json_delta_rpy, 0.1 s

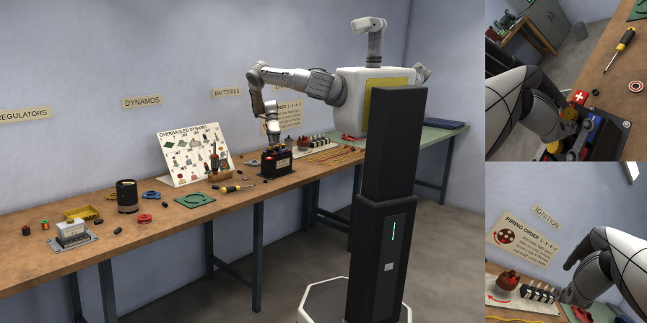R 586 -277 1092, 70 -5 -72, 71 -5 70, 18, tips 15 26 134, 16 75 135, 7 46 79, -11 43 71. L 568 201 963, 0 -1 -100, 97 -26 0, 8, tips 16 -34 134, 17 -69 135, 7 -48 68, -11 -46 60. Base. Camera -1278 1157 1538, 88 -37 -30, -39 -92 1

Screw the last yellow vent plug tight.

{"right": {"position": {"x": 0.0, "y": -0.4, "z": -0.1}, "grip": 0.17}, "left": {"position": {"x": 0.2, "y": 0.0, "z": 0.4}, "rotation": {"roll": -0.1, "pitch": -0.1, "yaw": -11.6}, "grip": 0.00}}
